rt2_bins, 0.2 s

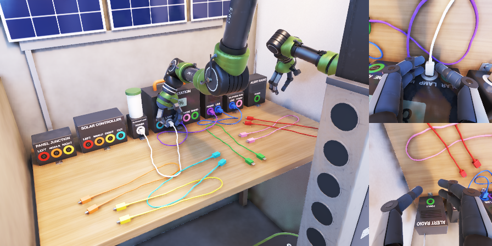R 418 -244 134, 17 0 -99, 0 100 0, 31, tips 0 -24 145, 12 23 146, -12 23 147. L 547 238 43, 7 -11 -99, 4 99 -10, 22, tips 0 18 144, 12 -20 146, -12 -20 147. Base. Camera -451 679 584, 80 -40 -45, -47 -88 -4

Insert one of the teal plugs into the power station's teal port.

0 128 128 128 128 128 128 193 128 128 128 128 128 128 128 128 128 128 128 128 128 128 128 202 128 129 128 128 128 128 128 128 128 128 128 128
